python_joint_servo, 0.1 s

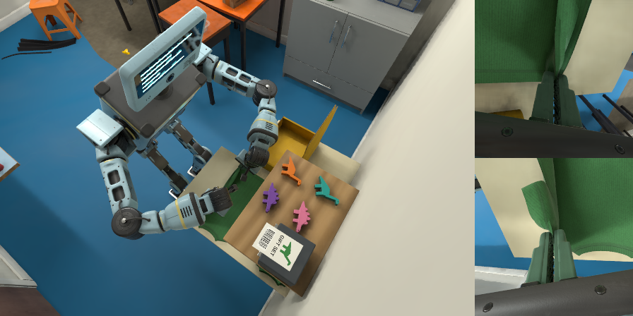R joints 117 36 -86 93 -76 102 -31, 481 -183 863, -35 0 -94, 94 0 -35, 4. L joints 110 18 -87 84 -79 98 -22, 462 57 805, -41 0 -91, -91 -1 41, 4. Torso joints 340. Base. Camera 801 -372 1936, -30 35 -89, 80 60 -3
right.servo_j([2.049, 0.631, -1.505, 1.627, -1.322, 1.786, -0.544])
right.gripper.move(0.004)
left.servo_j([1.920, 0.314, -1.510, 1.470, -1.378, 1.711, -0.388])
left.gripper.move(0.004)
torso.move(0.340)
base.move(0.000, 0.000, 0.000)

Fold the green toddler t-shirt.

right.servo_j([2.041, 0.573, -1.513, 1.491, -1.317, 1.821, -0.613])
right.gripper.move(0.001)
left.servo_j([1.912, 0.294, -1.505, 1.403, -1.349, 1.736, -0.430])
left.gripper.move(0.001)
